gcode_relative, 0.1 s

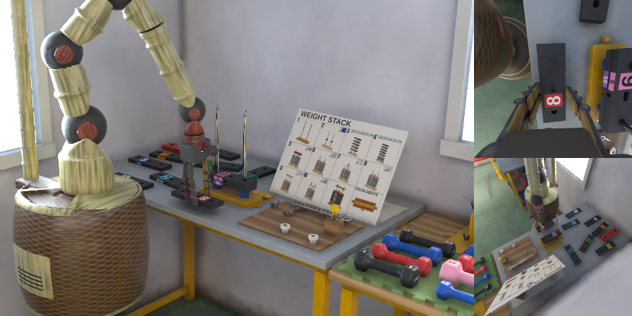R 328 -178 771, 9 -1 -100, 99 -6 9, 56. Base. Camera -1257 -1561 1562, 75 58 -30, 62 -79 1

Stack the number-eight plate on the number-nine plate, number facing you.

G91 G1 X4.1 Y7.0 Z21.5 A0.1 B0.2 C-5.2 S46.5
